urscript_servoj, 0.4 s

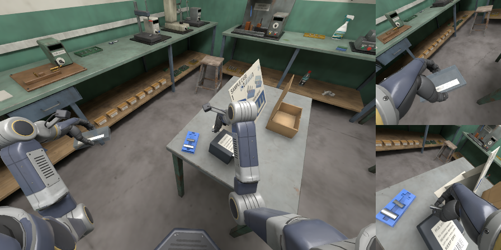R joints -11 35 1 99 -3 -97 20, 549 -112 113, 0 18 -98, 99 -15 -2, 1, tips 15 34 124, 16 55 126, 7 45 63, -10 43 56, -22 42 51. L joints 57 35 -15 104 37 -100 9, 462 418 142, 16 -33 -93, -91 -42 0, 61, tips 15 -8 125, 24 -84 125, 6 -85 126, -10 -43 55, -22 -42 51. Torso joints 552. Base. Camera 113 4 594, 69 2 -73, 3 -100 0
servoj([-0.1891, 0.6074, 0.0204, 1.7322, -0.0588, -1.6944, 0.3535]) # right
rq_move(252) # right
set_thumb([0.015, 0.034, 0.124]) # right
set_index([0.016, 0.055, 0.126]) # right
set_middle([0.007, 0.045, 0.063]) # right
set_ring([-0.010, 0.043, 0.056]) # right
set_little([-0.022, 0.042, 0.051]) # right
servoj([0.9952, 0.6113, -0.2595, 1.8145, 0.6371, -1.7468, 0.1597]) # left
rq_move(92) # left
set_thumb([0.015, -0.008, 0.125]) # left
set_index([0.024, -0.084, 0.125]) # left
set_middle([0.006, -0.085, 0.126]) # left
set_ring([-0.010, -0.043, 0.055]) # left
set_little([-0.022, -0.042, 0.051]) # left
set_torso([0.552])
set_base([0.000, 0.000, 0.0000])

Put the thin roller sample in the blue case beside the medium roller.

servoj([-0.3089, 0.5235, 0.1182, 1.5539, 0.1142, -1.3629, 0.6345]) # right
rq_move(255) # right
set_thumb([0.017, 0.047, 0.120]) # right
set_index([0.018, 0.042, 0.121]) # right
set_little([-0.021, 0.041, 0.051]) # right
rq_move(131) # left
set_thumb([0.016, -0.022, 0.124]) # left
set_index([0.024, -0.077, 0.125]) # left
set_middle([0.006, -0.080, 0.125]) # left
set_ring([-0.010, -0.044, 0.055]) # left
set_little([-0.021, -0.041, 0.052]) # left
set_base([0.000, 0.000, 0.0001])
